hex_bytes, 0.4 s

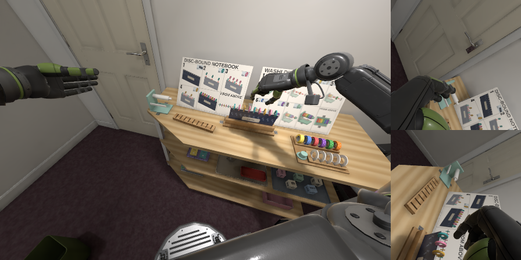R 268 309 461, 4 92 38, -91 -12 39, 27, tips 15 18 124, 15 76 125, 6 43 74, -10 41 66, -21 39 59. L -287 156 365, 78 20 59, 62 -34 -70, 96, tips 15 12 123, 21 -106 124, 4 -106 125, -13 -107 122, -28 -104 102. Base. Camera 545, 0 73 69, 100 0 0

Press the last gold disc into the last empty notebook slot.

done
